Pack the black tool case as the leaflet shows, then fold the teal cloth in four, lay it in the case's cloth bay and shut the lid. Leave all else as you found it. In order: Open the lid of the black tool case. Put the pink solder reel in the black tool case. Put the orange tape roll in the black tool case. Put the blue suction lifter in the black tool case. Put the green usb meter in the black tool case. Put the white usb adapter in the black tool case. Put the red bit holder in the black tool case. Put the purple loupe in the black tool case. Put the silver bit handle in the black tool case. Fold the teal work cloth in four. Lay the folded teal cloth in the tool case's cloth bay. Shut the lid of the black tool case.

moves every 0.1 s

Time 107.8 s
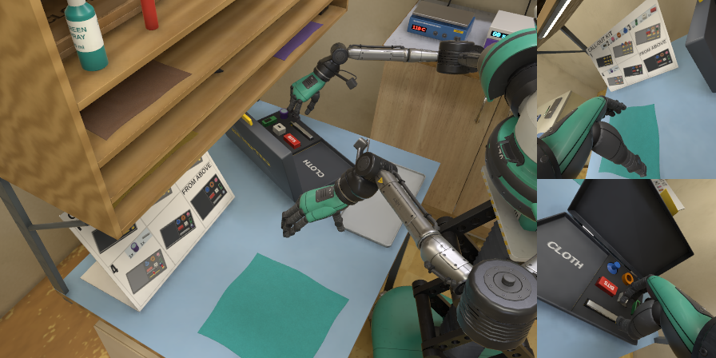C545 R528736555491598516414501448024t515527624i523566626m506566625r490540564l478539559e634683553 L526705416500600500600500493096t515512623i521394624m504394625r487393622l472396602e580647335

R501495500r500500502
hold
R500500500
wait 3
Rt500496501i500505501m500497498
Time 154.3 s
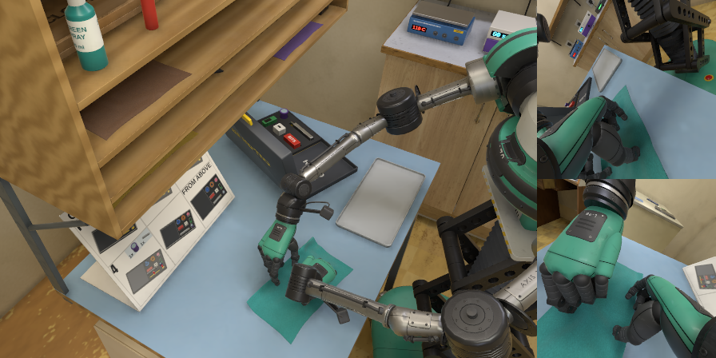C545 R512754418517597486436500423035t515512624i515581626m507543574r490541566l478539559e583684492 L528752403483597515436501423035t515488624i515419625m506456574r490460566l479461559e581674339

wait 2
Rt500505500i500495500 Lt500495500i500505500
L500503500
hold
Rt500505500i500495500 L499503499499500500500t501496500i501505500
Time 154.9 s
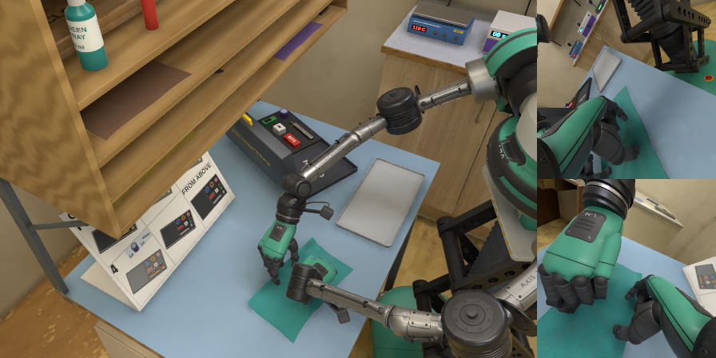C545 R512754417517597486436500423032t515514624i515579626m507543574r490541566l478539559e583684492 L528752404483597515436501423031t514485624i514421625m506456574r490460566l479461559e582674339

Ri500495500 Lt501496500i501505500
Ri500494500 Lt501496500
Rt500505500i500494500 Lt501496500i501505500
Ri500494500 Lt501496500
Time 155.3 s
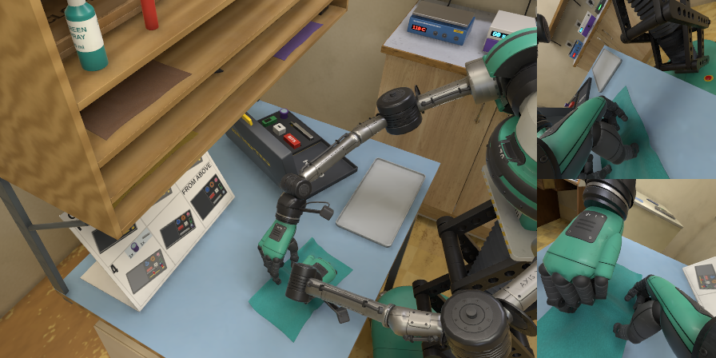C545 R512754417517597486436500423028t515516625i515576626m507543574r490541566l478539559e583684492 L528752404483598515436501423028t515482624i514421625m506456574r490460566l479461559e581674339

Rt500505500i500493500 Lt500496500i500505500
Rt499505500i500492500 Lt500496500i500505500
R501505501t499505500i500492500 Lt501496500i501506500
Rt500505500i501491499 Lt501495500
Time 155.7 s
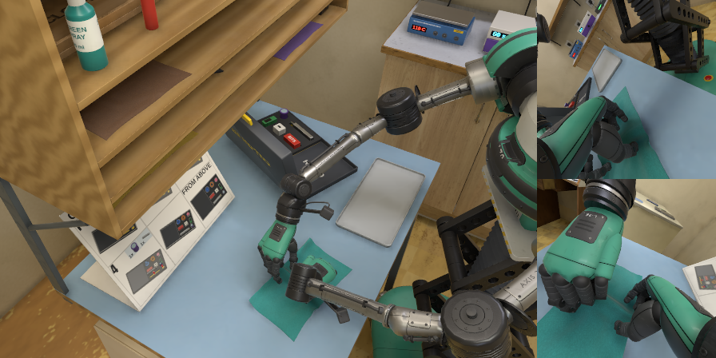C545 R512754417517597485436499423022t515520625i515571626m507543574r490541566l478539559e583684492 L528752404483598515436501423025t514480625i514423626m506456574r490460566l479461559e581674339

R501504502t500506500i501495499 Li501506500
Rt500506499i500497499 L499503499t501495500i501506500
R500504500t500506500 Lt500495500
Rt500506500 L499503499t500495500i500507500
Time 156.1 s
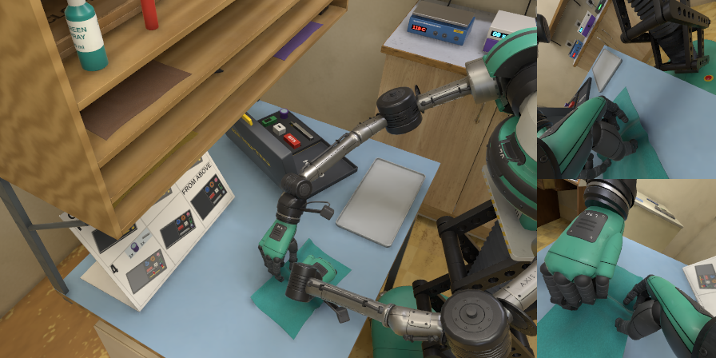C545 R512754417517597486436500423015t516525625i515567625m507543574r490541566l478539559e583684492 L528751404483598515436501423019t515475625i515425626m506456574r490460566l479461559e581674339

Rt499506500 Lt500495500
Rt499508499 Lt501495500i501508500
Rt499508499 Lt500495499i501509499
Rt499508499 Lt500495499i501510499
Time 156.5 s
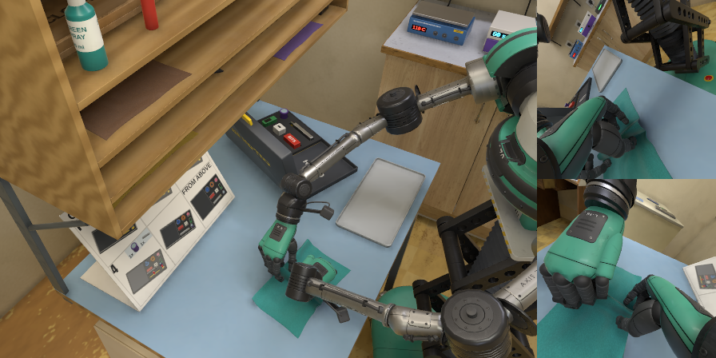C545 R512754417517597486436500423011t516529625i515567625m507543574r490541566l478539559e583684492 L528751404483598515436501423012t515470625i514429626m506456574r490460566l479461559e581674339

Lt500495500i501509499
Rt499505500 Lt500497500i500503499
Rt499505500 Lt500497500
Rt499506500 Lt500496500
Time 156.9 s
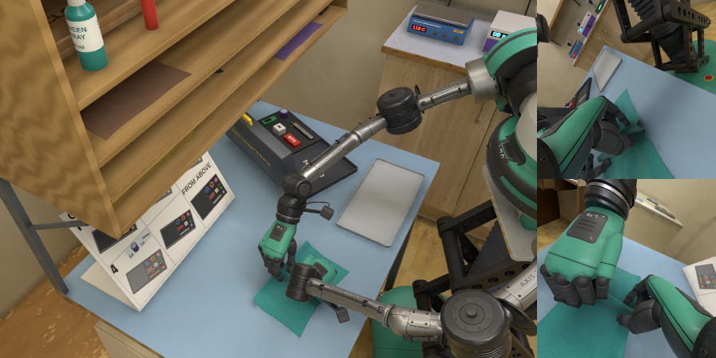C545 R512754417517597486436500423007t516533625i515567625m507543574r490541566l478539559e583684492 L528751404483598515436501423006t515466624i515433625m506456574r490460566l479461559e581674339

Rt500505498i501497499 Lt500496500i500501500
Rt500513495i501488497m500500498r500500498l501501499 Lt500495500i501500500
Rt501519493i503482495m500500497r500500497l501501497 Lt500494500
Rt501518493i503482494m500500497r500500497 Lt500494500
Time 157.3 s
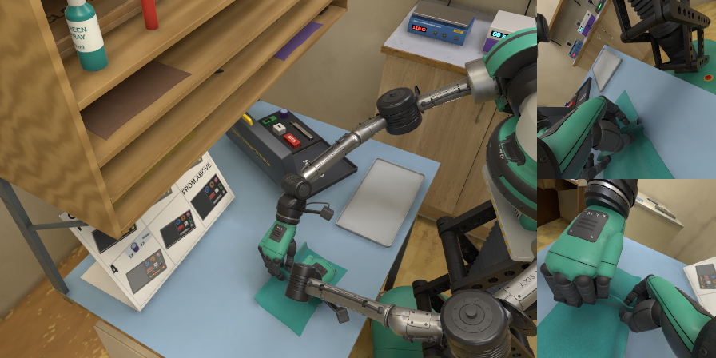C545 R512754417517597486436500423000t516543622i516559624m507543572r490541564l479540558e583684492 L528751403483598514436500423003t514462625i515432625m506456574r490460566l479461559e581674339

Rm500500497r500500497l501500498 Lt501493499
R500503501m500500497r500500497l500500498 Lt501493499i499500500
Rm500500497l500500498 Lt501494499
R500504501m500500497r500500497l500500498
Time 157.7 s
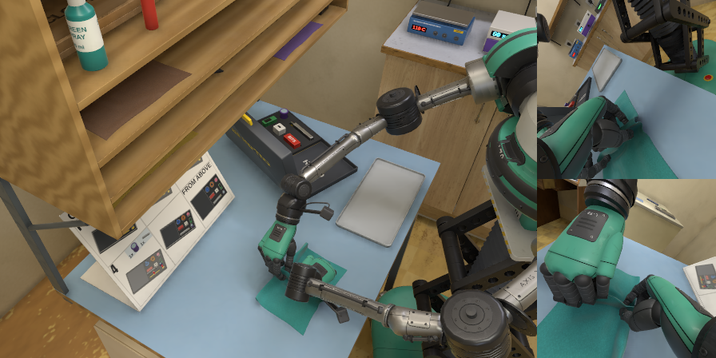C545 R512754417517597486436500423000t516543622i516559624m507543568r490540561l479540555e583684492 L528752403483598514436500423000t514456625i515432625m506456574r490460566l479461559e581674339

Rm500500497l500501498 L500504500t501498498i501504499
Rm500500497r500501497l500501498 Lt502491496i502511498m500500497r500500498l500500498
Rm500500497l500501498 L500503499t502484493i503518495r500500497
Rm500501498r500501498l500501498 Lt502484493i503518495m500500497r500500497l501500497
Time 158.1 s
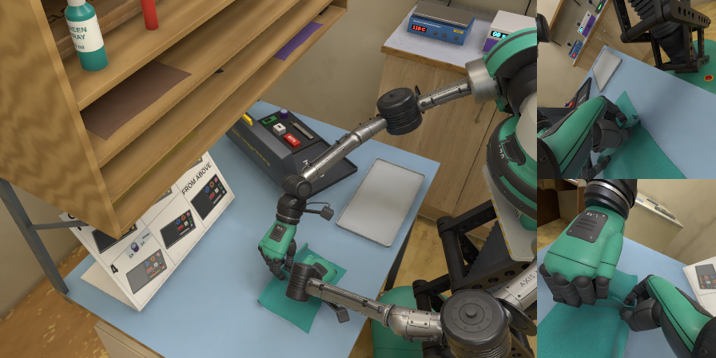C545 R512754417517597485436500423000t516543622i517559624m507544565r490541557l478541552e583684491 L528752404483598515436501423000t515452623i515436625m507456572r490460564l479461558e581674339

Rr500501499 Lm500500497r500500497
Rm500501499 Lm500500497r500500497l501499498
Rr500501499 Lm500500497r500500497l501499498
Lt502485493m500500497r500500497l500500498
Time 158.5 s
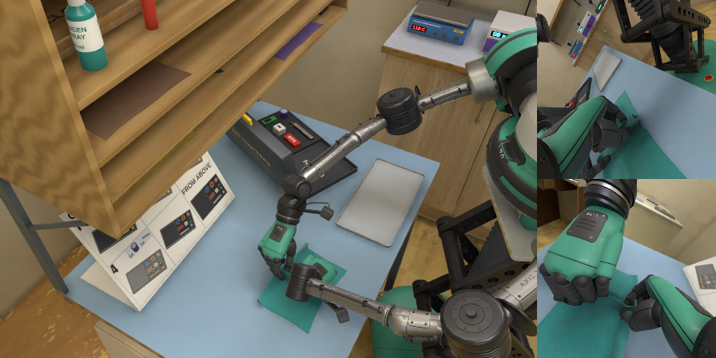C545 R512754417517597485436500423000t516543622i517559624m507545563r490542556l478542551e583684492 L528752404483597515436501423000t515452623i515436625m507456568r490460561l479460555e581674339

Lm500500497l500500498
R500496502 L499496500m500500497r500499497l500500498
R501483505 L499483503m500500497l500499498
R500467507 L499467508
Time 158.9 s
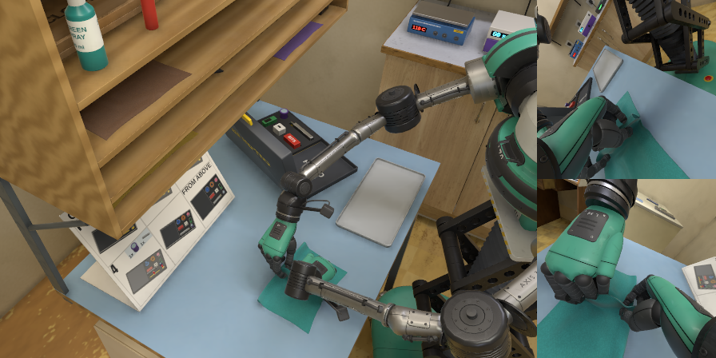C545 R512751418517597486436500423000t516543622i517559624m507545563r490543556l478542551e582683494 L528749404483598514436500423000t516452623i516436625m507456564r490459557l479460552e581673338

R501456509 L499457510i502517494m500499498r499499499l500499499
R502451509 L500453510500499500500l500499499
R501451509e495479519 L500453510r500499499e497480495
R501452510500500499500e496478518 L500454511500499500500r500499499e497479497
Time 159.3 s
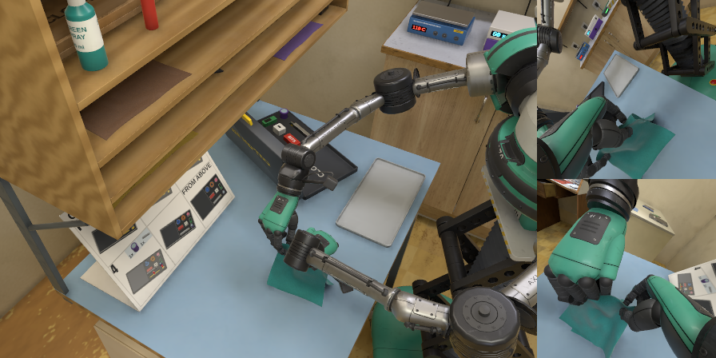C545 R512731422517598486436500423000t516543622i517559624m507545563r490543556l478542551e581676504 L528729408483597514436500423000t515452623i515436625m507455563r490458556l478459551e581665336

R502454512500501498500e498480518 L501454513501498501500r500499499e498482497
R508459520499505497500e504484526 L506459519502497502500e499486496
R515470531498509496500e512490538 L513470527503496502500e500491498
R520477538497511496500e519493545 L517477534503496503500e499493501
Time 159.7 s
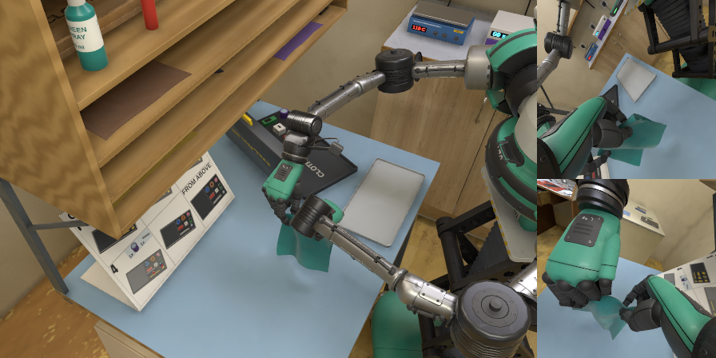C545 R515714431519597483430501428000t516543622i517559624m507545563r490543556l478542551e582669517 L530712417480597515440500420000t515452623i515436625m507455563r490457556l478458551e580659334

R522481541496511497500e525495546 L519480538502497504500e496493504
R523481541495510498500e529495544 L520481538502498504500e495492506
R524481539496510498500e531493541 L521480535502498504500
R524483539497510498500e532492537 L521483535502499503500
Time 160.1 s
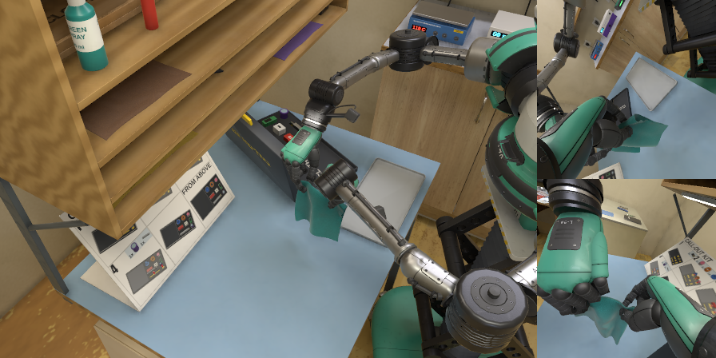C545 R525705448517595474419499441000t516543622i517559624m507545563r490543556l478542551e595666536 L538703433473595517443498418000t515452623i515437625m507455563r490457556l478458551e578655337

R522488541497509498500e535493534 L520488537502500503500
R517496545496508498500 L515495541501500503500
R510504547496507500500 L508503545500499504500
R503511548496505501500 L502511546500499504500
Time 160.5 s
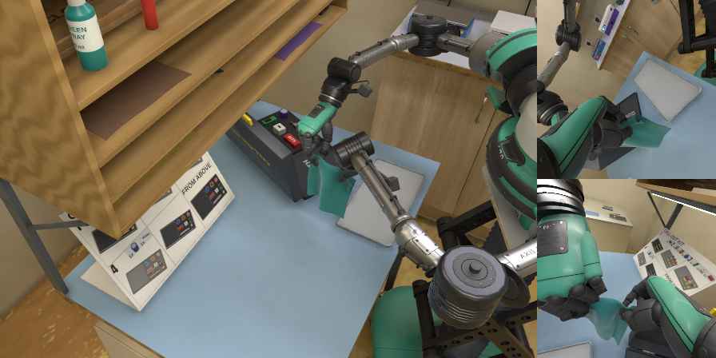C545 R532702467514593467412496452000t515544622i517559624m507545563r490543556l478542551e611664550 L544701451468593517444496417000t515452623i515437625m507455563r490457556l478458551e572653347

R498515546496504501500 L498515544500499505500e486500537
R494517543497503501500 L495517541499498505500e488499539
R492517540497502501500 L492517539500498504500e491502538
R490516538497502502500 L490516537500498504500
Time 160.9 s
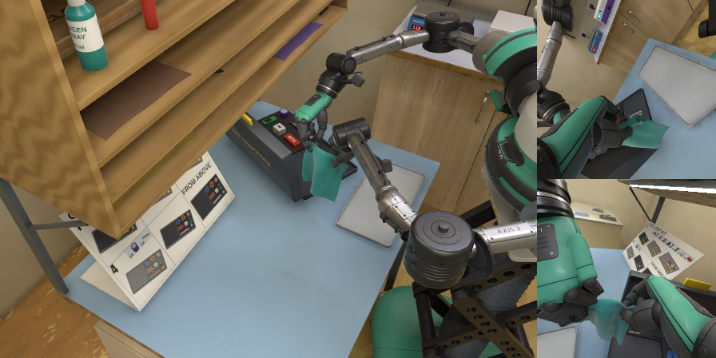C545 R530709486511592462410492456000t515544622i517559624m507545563r490543556l478542551e621664555 L542708470463592515446492416000t515452623i515437625m507455563r490457556l478458551e567653364

R489515536498502501500 L489516534500498504500
R486513533499502500500 L486514532501497503500
R482511529499502499500 L482512529502497502500
R477507525499502498500 L477508524503496501500
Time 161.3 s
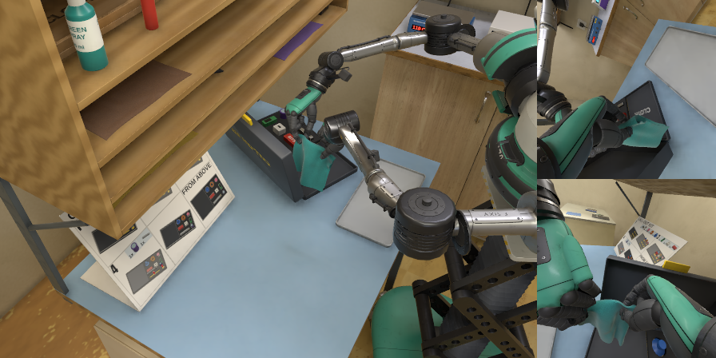C545 R523715501509591459409491459000t515544622i517559624m507545563r490543556l478542551e621667554 L536714484459590514450491414000t515452623i515437625m507455563r490457556l478458551e566657380

R473504519501502496500e476504488 L472504518504495500500
R471500512502503495500e472500486 L470500512505494499500
R472498505502503494500 L472499504505494498500
R480498501501503495500 L480499500505495498500
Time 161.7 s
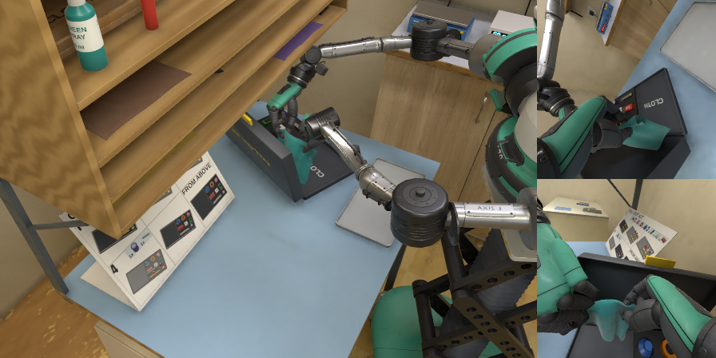C545 R512716507515590459407498463000t515544622i517559624m507545563r490543556l478542551e609668548 L524715490460590516457497410000t515452623i515437625m507455563r490457556l478458551e567661388

R491499499 L490499499
R498499500
hold
hold
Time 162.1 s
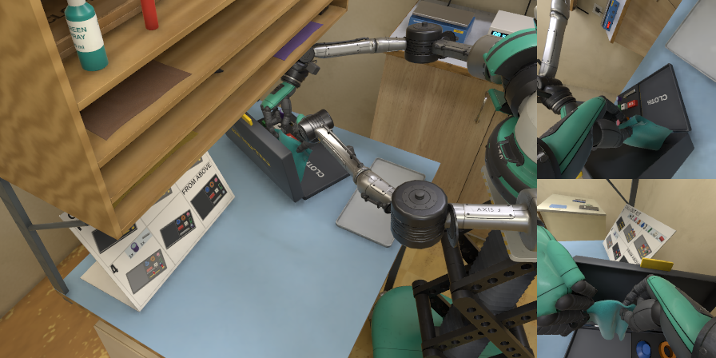C545 R509716507516590459407500464000t515544622i517559624m507545563r490543556l478542551e607668546 L521715490460590518459500409000t515452623i515437625m507455563r490457556l478458551e567662388

hold
hold
hold
hold
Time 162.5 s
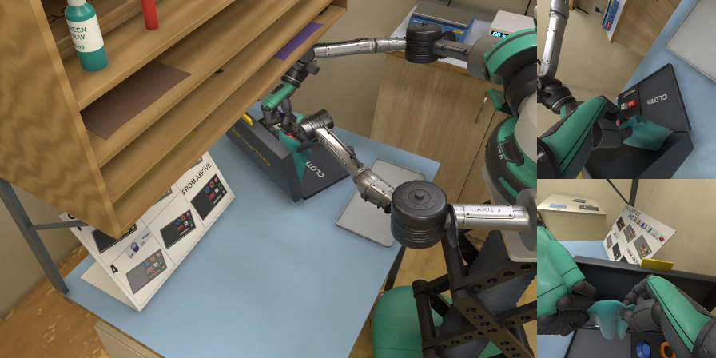C545 R509716506516590459407500464000t515544622i517559624m507545563r490543556l478542551e607668546 L521715490460590518459500409000t515452623i515437625m507455563r490457556l478458551e567662388

hold
hold
L500500500
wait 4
R506510505502498501500 L504510503500504500500
R511522510503495501500 L509522506500509500500
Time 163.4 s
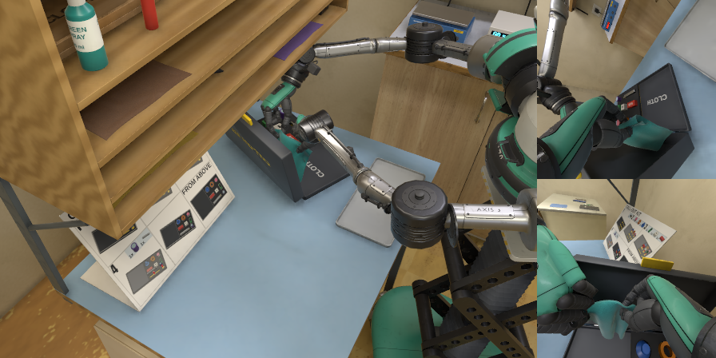C545 R510717507516591461407500463000t515544622i517559624m507545563r490543556l478542551e607668547 L522716490461590519457500410000t515452623i515437625m507455563r490457556l478458551e568663389

R515530513503494501500 L512530509500512500500e506517514
R517532515504493502500 L513532510500512500500
R520531516504491502500 L517531512500510500500
R522528516504491502500 L521528514500508500500
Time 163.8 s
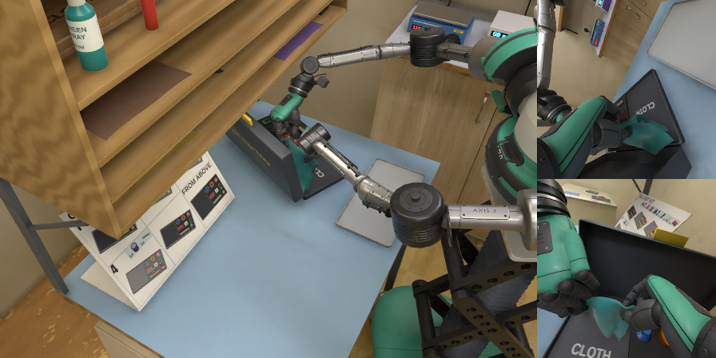C545 R518731514518593467412500453000t515544622i517559624m507545563r490543556l478542551e611672548 L528730495465590525442500418000t515452623i515436625m507455563r490457556l478458551e571672395

R522525516503493502500 L522525515500507501500
R522523515503494502500 L522523515500507501500
R523521516503495501500 L522521515500507500500
R523519516502497501500 L523518515500506500500
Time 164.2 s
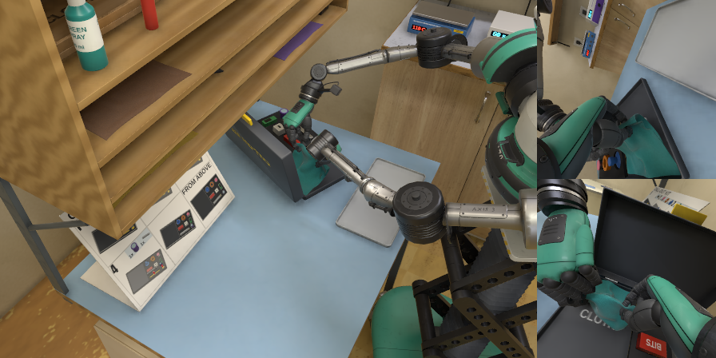C545 R527742521518595474417500444000t515544622i517559624m507545563r490543556l478542551e618674551 L537741502467590529434500425000t515452623i515436625m507455563r490457556l478458551e575678402

R523515516501498501500e516496508 L524515516500505500500
R523512516500498500500 L524512516500504500500
R521509514 L522509514
R518507511500499500500 L517507512500502500500
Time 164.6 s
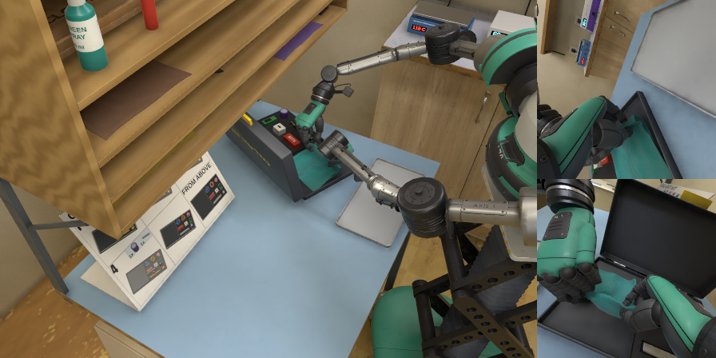C545 R537748528518595475418500442000t516544622i517559624m507545563r490543556l478542551e625673554 L547747509469590530430499429000t516452623i515436625m507455563r490457556l478458551e579680408

R510503507 L511503507
R503501503
R500500500
hold
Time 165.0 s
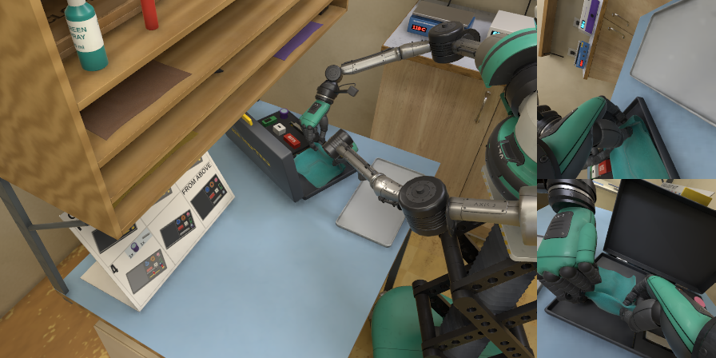C545 R540749530518595475419500442000t516544622i517559624m507545563r490543556l478542551e627672555 L550748511469590531429500430000t516452623i515436625m507455563r490457556l478458551e580681409

hold
hold
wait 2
Re502508498
Re504514497
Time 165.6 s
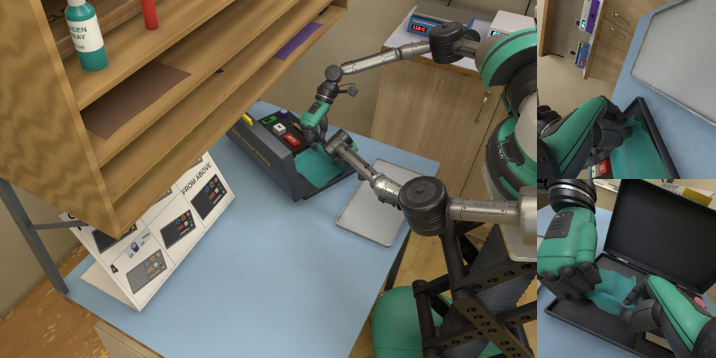C545 R540748530518595475419500442000t516544622i517559624m507545563r490543556l478542551e627673555 L550748511469590531429500430000t516452623i515436625m507455563r490457556l478458551e580681409

R501500500e504514496 Le498497500
Re503514496
Re503514495
R500500499e503515494
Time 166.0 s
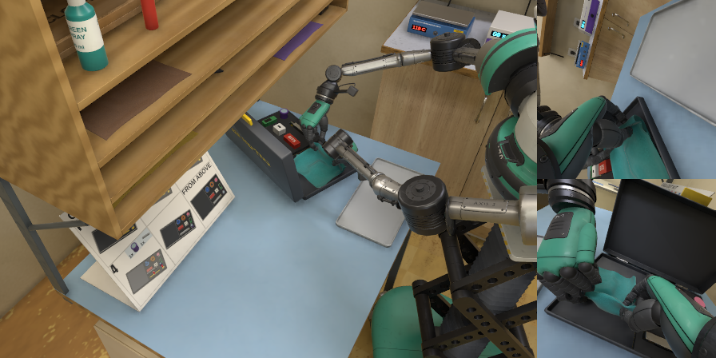C545 R540749530518595475419500442000t516544622i517559624m507545563r490543556l478542551e629680553 L550748511469590531429500430000t516452623i515436625m507455563r490457556l478458551e580680409

Re502512495
R500500500
hold
hold
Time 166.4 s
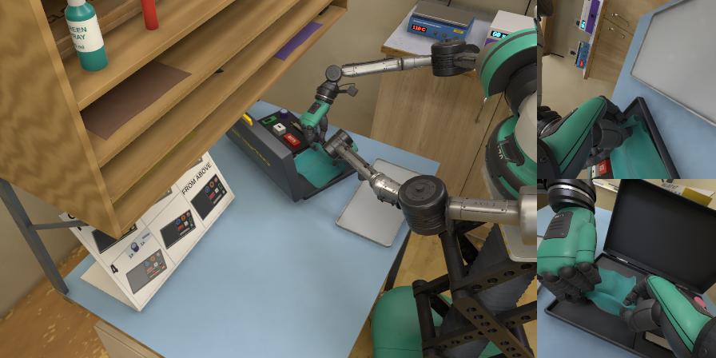C545 R540749530518595475418500442000t516544622i517559624m507545563r490543556l478542551e630683552 L550748511469590531429500430000t516452623i515436625m507455563r490457556l478458551e580680409

hold
R501498501t501509497i501490497 L501499501t502488494i503515495m500500501r500500501
R502497501t500487504i499508503m499500503r500498502l500499501 L502498502t500501499i501507498m500501505r500501502l500501501
R503497501t499460504i498533503m500497506r500498507l501498505 L502497503t499518501i500497500m500502509r500502506l501502506
R503498502t500451501i498541500m500499510r500499506l501497506 L503497502t499524502i499492501m500501506r500503507l501502505
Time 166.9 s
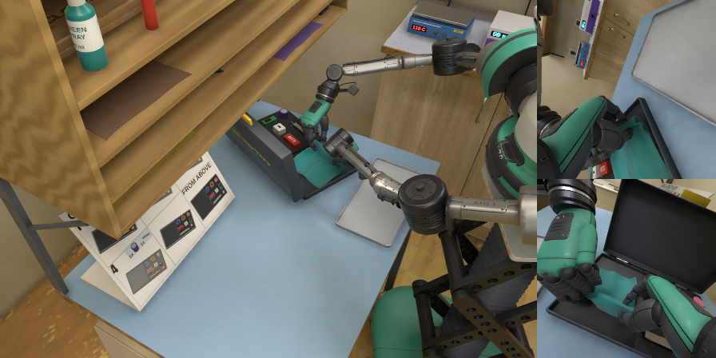C545 R541748531518595475418500442014t515528626i515571627m506544566r490541559l478540553e630682552 L551747511469590531429500430000t515457623i516438624m507457568r490459559l478460553e580680410

R503497502t500463498i500531498r500500504l501499506 L503497502t499523501i499490501r500501507l500501503
R503497502m500501505r500500502l500500504 L502497502t500511501i500495501m499500502l500500502
R503497502r500500502l500500502 L502496502m499501503r500500502
R504496502r500500502l500500501 L503496503m500500502r500500501l500500502
